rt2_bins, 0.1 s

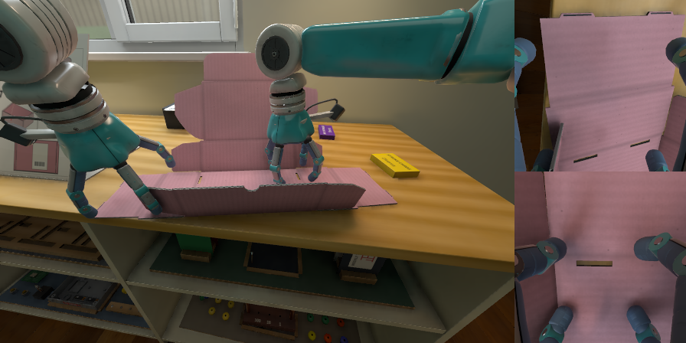R 509 -75 20, 2 -16 -99, -76 64 -12, 69, tips 0 -41 123, 41 0 123, 0 41 123, -42 0 123. L 426 204 43, 32 2 -95, 62 75 22, 120, tips 0 67 123, 66 0 124, 0 -66 123, -67 0 123. Base. Head 0 31. Camera 166 0 224, 86 0 -51, 0 -100 0

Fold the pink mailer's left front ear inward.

0 128 128 128 128 128 128 102 128 128 128 128 128 128 128 128 128 128 128 128 134 119 128 127 138 129 13 128 128 128 128 128 128 128 128 128 128 128 128 128 128 128 128 128
